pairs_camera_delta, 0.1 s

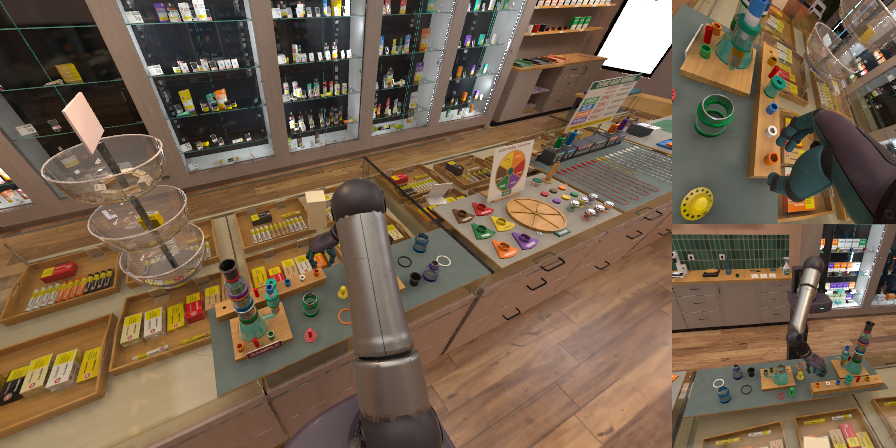R -49 142 957, 0 75 66, -100 1 -1, 36, tips 15 21 124, 24 72 125, 6 73 125, -10 40 66, -22 39 59. Base. Camera 865, 0 -75 -67

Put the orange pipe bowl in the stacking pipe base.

position x=-24 y=+4 z=+22 rotation rx=+0.4 ry=-5.6 rz=-5.0 grip=+1 thumb thumb_x=+0 thumb_y=+0 thumb_z=+0 middle middle_x=+0 middle_y=+0 middle_z=+0 ring ring_x=+0 ring_y=+0 ring_z=+0 little little_x=+0 little_y=+0 little_z=+0 | base forward=+0 left=+0 turn_left=+0.0
